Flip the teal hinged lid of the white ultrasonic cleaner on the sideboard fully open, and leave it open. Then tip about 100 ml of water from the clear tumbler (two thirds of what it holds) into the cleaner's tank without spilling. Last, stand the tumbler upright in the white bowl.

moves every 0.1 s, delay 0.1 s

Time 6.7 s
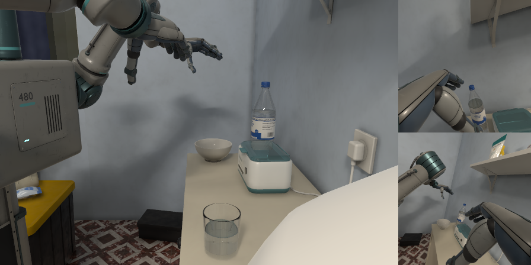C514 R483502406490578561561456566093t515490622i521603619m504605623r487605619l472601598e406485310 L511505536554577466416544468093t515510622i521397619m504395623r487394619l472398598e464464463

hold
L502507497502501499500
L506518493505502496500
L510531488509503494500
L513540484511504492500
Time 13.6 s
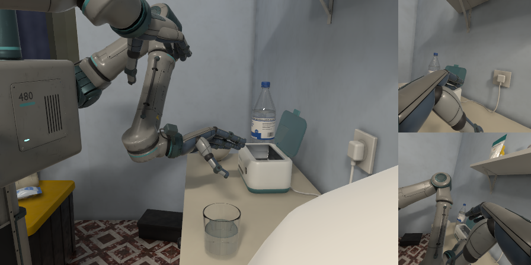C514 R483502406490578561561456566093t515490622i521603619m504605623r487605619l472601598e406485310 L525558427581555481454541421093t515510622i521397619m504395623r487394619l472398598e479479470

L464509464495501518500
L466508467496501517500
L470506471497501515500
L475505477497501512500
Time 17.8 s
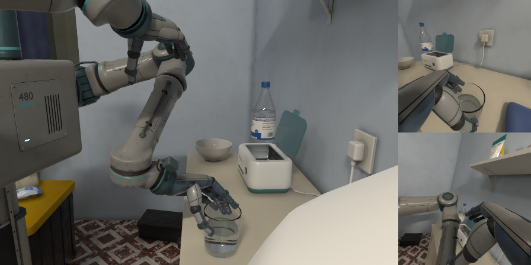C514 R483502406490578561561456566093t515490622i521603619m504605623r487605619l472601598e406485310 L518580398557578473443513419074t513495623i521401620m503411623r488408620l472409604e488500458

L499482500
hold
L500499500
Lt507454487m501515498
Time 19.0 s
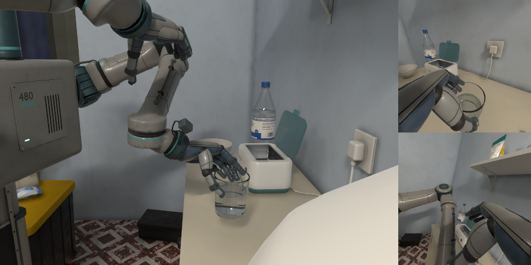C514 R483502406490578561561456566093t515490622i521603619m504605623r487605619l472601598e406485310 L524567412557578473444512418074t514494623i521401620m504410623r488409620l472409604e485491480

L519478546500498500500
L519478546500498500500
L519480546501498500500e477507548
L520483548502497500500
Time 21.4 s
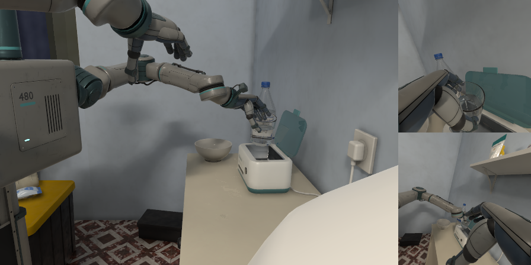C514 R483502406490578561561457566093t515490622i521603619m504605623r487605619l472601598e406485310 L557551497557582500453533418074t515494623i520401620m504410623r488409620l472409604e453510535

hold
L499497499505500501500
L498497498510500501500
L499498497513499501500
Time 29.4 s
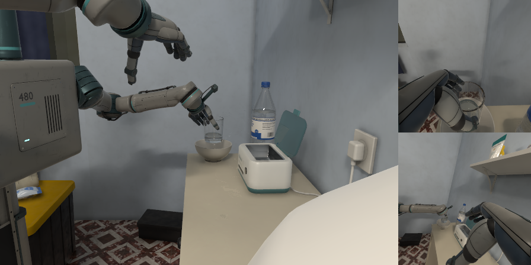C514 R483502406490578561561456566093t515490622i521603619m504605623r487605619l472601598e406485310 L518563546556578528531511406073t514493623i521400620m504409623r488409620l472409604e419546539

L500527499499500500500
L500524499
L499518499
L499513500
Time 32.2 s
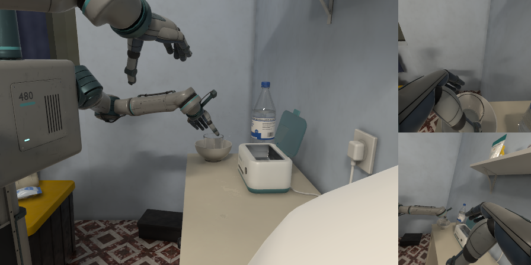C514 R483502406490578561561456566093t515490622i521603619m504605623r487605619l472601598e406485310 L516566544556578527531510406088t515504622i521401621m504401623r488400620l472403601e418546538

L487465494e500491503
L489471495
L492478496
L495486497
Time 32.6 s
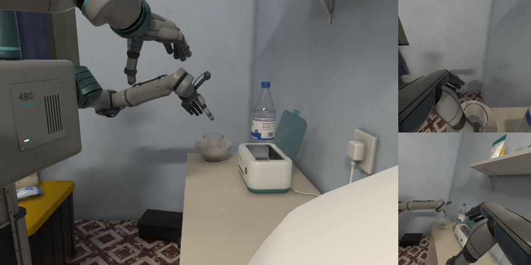C514 R483502406490578561561456566093t515490622i521603619m504605623r487605619l472601598e406485310 L511551542556578527531510406088t515504622i521401621m504401623r488400620l472403601e417542540

hold
hold
hold
hold
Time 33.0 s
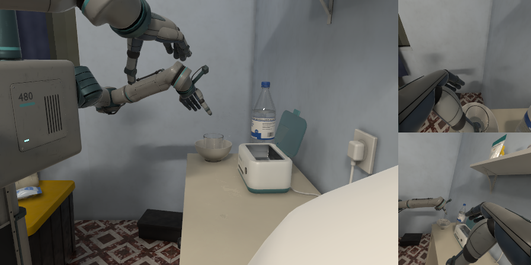C514 R483502406490578561561456566093t515490622i521603619m504605623r487605619l472601598e406485310 L509547541556578527531510406088t515504622i521401621m504401623r488400620l472403601e417540541

hold
L500500501
hold
hold
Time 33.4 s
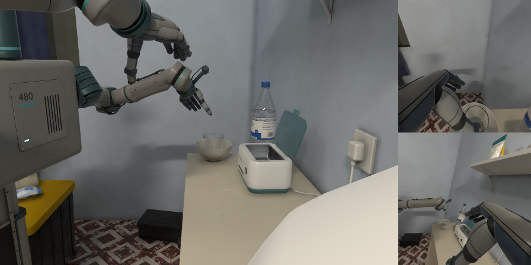C514 R483502406490578561561456566093t515490622i521603619m504605623r487605619l472601598e406485310 L509547541556578527531510406088t515504622i521401621m504401623r488400620l472403601e417540540

hold
hold
hold
hold
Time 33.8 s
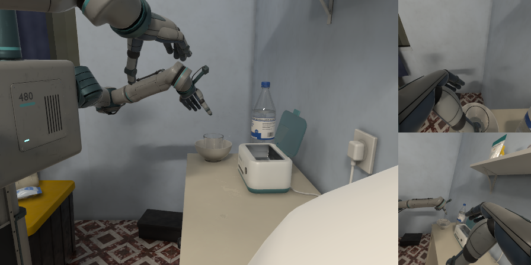C514 R483502406490578561561456566093t515490622i521603619m504605623r487605619l472601598e406485310 L509548541556578527531510406088t515504622i521401621m504401623r488400620l472403601e417540540

hold
hold
hold
hold
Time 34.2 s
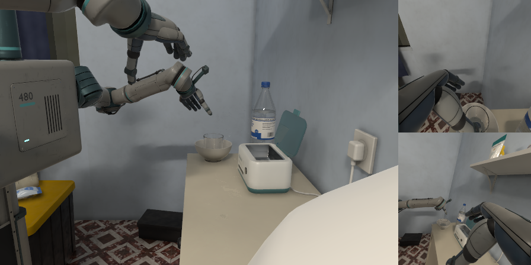C514 R483502406490578561561456566093t515490622i521603619m504605623r487605619l472601598e406485310 L509548541556578527531510406088t515504622i521401621m504401623r488400620l472403601e417540540

hold
hold
hold
hold
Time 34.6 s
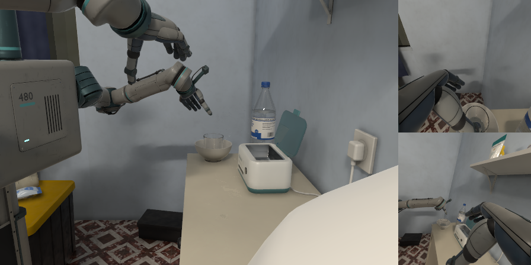C514 R483502406490578561561456566093t515490622i521603619m504605623r487605619l472601598e406485310 L509548541556578527532510406088t515504622i521401621m504401623r488400620l472403601e417540540

hold
hold
hold
hold
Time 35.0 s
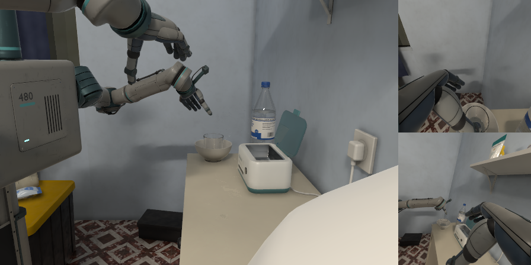C514 R483502406490578561561456566093t515490622i521603619m504605623r487605619l472601598e406485310 L509548541556578527531510406088t515504622i521401621m504401623r488400620l472403601e417540540

done
